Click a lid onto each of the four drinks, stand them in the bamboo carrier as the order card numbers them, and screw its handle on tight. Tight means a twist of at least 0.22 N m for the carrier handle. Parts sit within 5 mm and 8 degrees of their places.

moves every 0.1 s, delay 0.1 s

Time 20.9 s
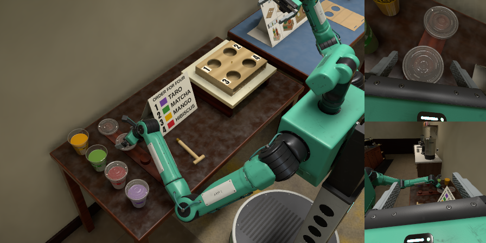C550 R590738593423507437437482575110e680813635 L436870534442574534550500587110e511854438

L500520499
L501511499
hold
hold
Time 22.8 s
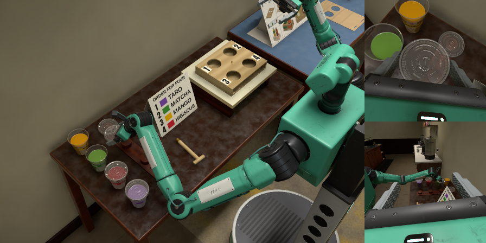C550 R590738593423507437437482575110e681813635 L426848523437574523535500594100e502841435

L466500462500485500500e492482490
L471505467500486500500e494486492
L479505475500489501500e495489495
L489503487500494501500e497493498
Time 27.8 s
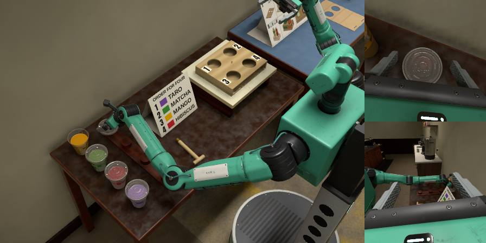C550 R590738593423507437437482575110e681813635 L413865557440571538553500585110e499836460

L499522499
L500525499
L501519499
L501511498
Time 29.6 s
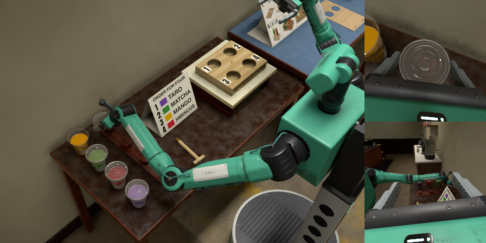C550 R590738593423507437437482575110e681813635 L409858553440571538554500584100e497833458

L475469473
L470481467501501500500
L467492463501502500500
L467500464
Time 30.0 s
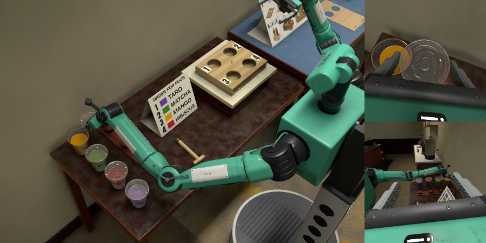C550 R590738593423507437437482575110e681813635 L397847540441571539555500583100e494826454

L472504469500501501500
L480506477
L489503486
L497500495500500500500
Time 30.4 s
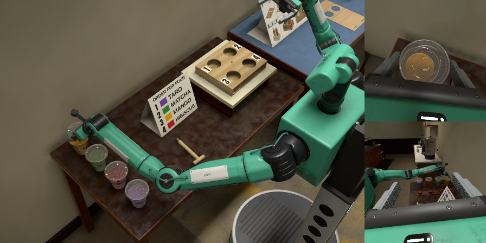C550 R589738593423507437437482575110e681813635 L386849529442571540557500582100e492823451

hold
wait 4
L502498499
hold
hold
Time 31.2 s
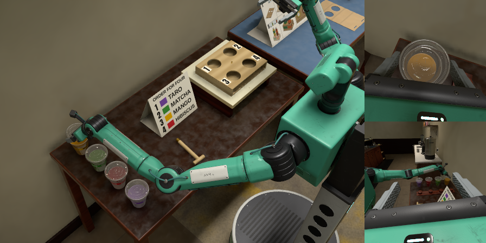C550 R590738593423507437437482575110e681813635 L386849528442571540557500582100e492823451

hold
L500508500
L500516500
L500518500
L500515500
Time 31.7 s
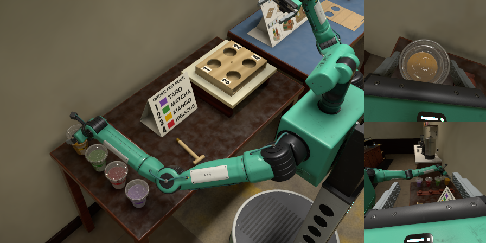C550 R590738593423507437437482575110e681813635 L385853528442571540557500582100e493824452

L500511500
L501507500
L502505499
L501505499
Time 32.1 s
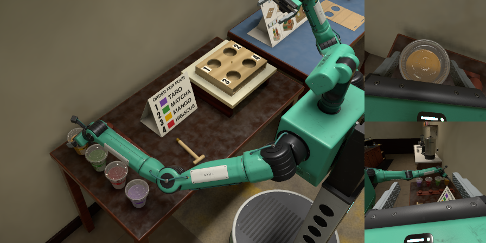C550 R590738593423507437437482575110e681813635 L385858528442571540557500582100e493825453

L501508499
L501511499
L501513499
L501516499
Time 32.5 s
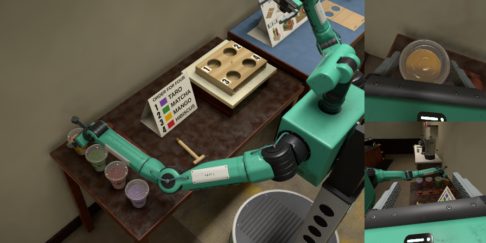C550 R590737593423507437437482575110e681813635 L385858528441570541557500582100e493826453

hold
hold
L504501500
L508487502
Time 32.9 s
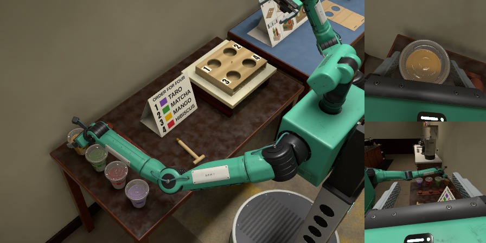C550 R590738593423507437437482575110e680813635 L385858528440569541557500582100e494826453

L515468506499501498500
L524450509500502500500e497493492
L532450511500503501500e499496491
L536455514501503501500e499497493
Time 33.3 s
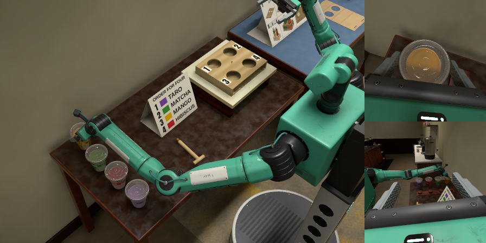C550 R589738593423507437437482575110e680813635 L390848531443571540558500582100e493824449

L537460516501503500500
L538462517500503500500
L539462517500504500500
L539461517500504500500
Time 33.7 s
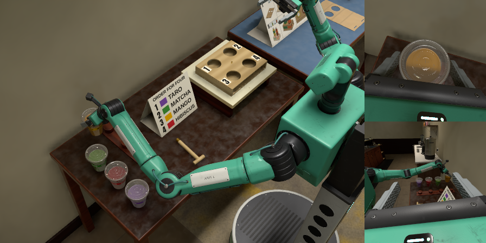C550 R589738593423507437437482575110e681813635 L406831538444571543561500579100e492823446

L539462517501503501500
L540462517501503501500
L540462517500503500500
L540463517500504500500
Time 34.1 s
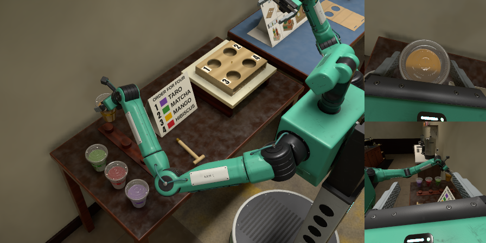C550 R589738593423507437437482575110e681813635 L424814546446571546565500576100e491818449

L541465518500504500500
L543468518500503500500
L546474520501503500500e500496522
L548480521501504500500e502500523
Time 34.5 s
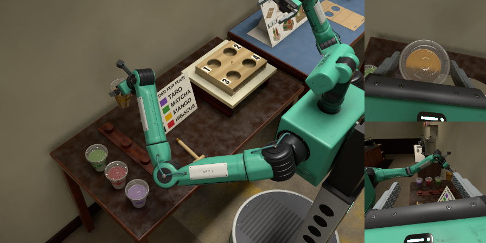C550 R590738593423507437437482575110e681813635 L440802554448571548568500573100e490815454

L549487521500505500500
L550492521500504500500
L550496522500504500500
L551497522500504500500
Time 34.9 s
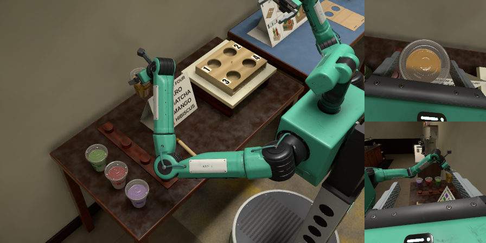C550 R590738593423507437437482575110e680813635 L460796563451571551572500569100e491815463

L550498521500504500500
L550498521500504500500e503493520
L550497522501504500500e502488519
L550497521501504500500e501484518
